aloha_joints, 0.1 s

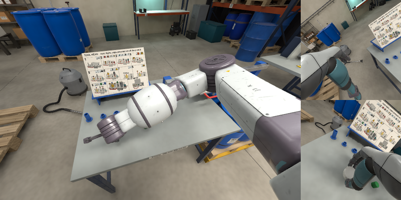R joints 111 22 -110 121 36 -83 108, 581 86 66, -1 0 -100, 100 4 -1, 45, tips 22 24 153, 34 89 155, 9 90 154. L joints 60 79 -3 109 76 -86 20, 636 545 433, 1 0 -100, -100 -1 -1, 119, tips 21 14 152, 30 -130 154, 6 -130 154. Torso joints 429. Base. Head -14 44. Camera 219 -19 647, 70 -18 -69, -24 -97 0
[1.048, 1.372, -0.053, 1.909, 1.333, -1.501, 0.350, 1.00, 0.021, 0.014, 0.152, 0.030, -0.130, 0.154, 0.006, -0.130, 0.154, 1.936, 0.382, -1.927, 2.106, 0.628, -1.451, 1.884, 0.38, 0.022, 0.024, 0.153, 0.034, 0.089, 0.155, 0.009, 0.090, 0.154, 0.429, 0.000, 0.000, 0.000, -0.246, 0.766]

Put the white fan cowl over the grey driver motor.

[1.050, 1.372, -0.055, 1.910, 1.333, -1.502, 0.351, 1.00, 0.021, 0.013, 0.152, 0.030, -0.130, 0.154, 0.006, -0.130, 0.154, 1.988, 0.476, -1.935, 2.162, 0.649, -1.414, 1.851, 0.26, 0.023, 0.042, 0.149, 0.033, 0.079, 0.153, 0.009, 0.080, 0.151, 0.429, 0.000, 0.000, 0.001, -0.246, 0.766]
